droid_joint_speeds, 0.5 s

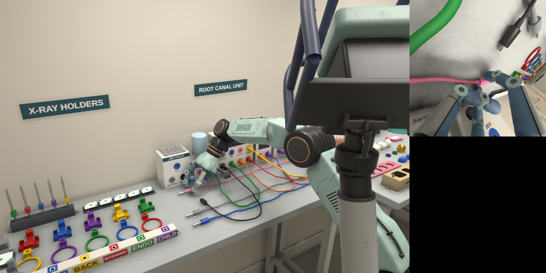R joints -7 27 64 36 74 -94, 599 221 11, -1 60 -80, -1 80 60, 31, tips 0 28 102, 19 10 147, -18 11 146. Torso joints 20. Base. Camera -197 583 553, 83 -44 -36, -47 -88 -2

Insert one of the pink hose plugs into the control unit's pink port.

[0.00, 0.00, 0.00, 0.00, 0.00, 0.00, 0.96, 0.000, 0.000, 0.000, -0.043, -0.024, -0.018, 0.040, -0.023, -0.018, 0.000, 0.000, 0.000, 0.000]
